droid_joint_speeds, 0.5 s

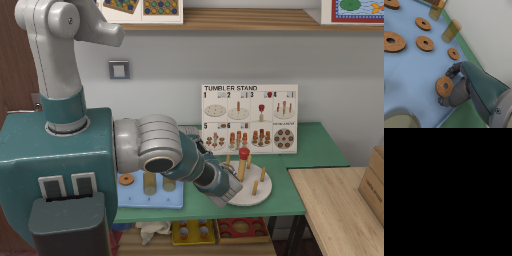R joints 21 36 -24 75 53 -50 -21, 580 -266 919, -1 -1 -100, 90 43 -1, 61, tips 15 8 125, 24 85 125, 6 84 125, -10 40 66, -22 39 59. Torso joints 918. Base. Camera -535 -111 1867, 81 -18 -56, -19 -98 4

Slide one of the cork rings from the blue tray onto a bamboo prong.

[0.00, 0.00, 0.00, 0.01, 0.00, -0.01, 0.01, 0.48, 0.000, 0.007, 0.000, 0.000, -0.009, 0.000, 0.000, -0.007, 0.000, 0.000, 0.000, 0.000, 0.000, 0.000, 0.000, 0.000, 0.000, 0.000, 0.000]
